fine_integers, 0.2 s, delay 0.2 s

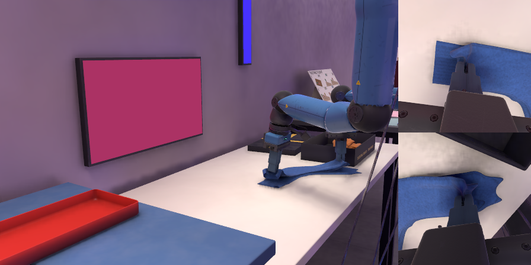R 259 -172 50, -4 7 -100, -84 -54 0, 2. L 403 74 50, 16 0 -99, -2 -100 0, 3. Base. Camera -141 1178 403, 60 -78 -18, -79 -61 -3
25885,-17182,4985,-27166,14932,1043,248,40284,7419,5041,31305,-363,2450,334,0,0,0

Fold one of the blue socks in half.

24806,-16498,2325,-27159,15092,725,313,39206,8161,2343,31315,-350,1697,241,-5,-9,0
